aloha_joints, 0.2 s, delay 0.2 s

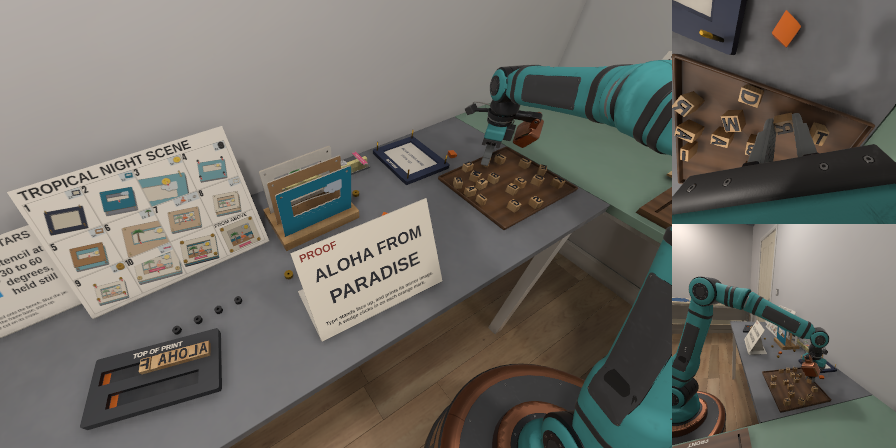R joints 33 13 97 0 70 121, 652 -390 38, 0 0 -100, 43 -90 -1, 24. Base. Camera 253 432 632, 57 -37 -73, -59 -80 -6
[0.583, 0.221, 1.698, 0.001, 1.223, 2.112, 0.22, 0.000, 0.000, 0.000]

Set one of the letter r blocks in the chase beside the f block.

[0.472, 0.130, 1.679, 0.007, 1.347, 2.154, 0.00, 0.000, 0.000, 0.000]
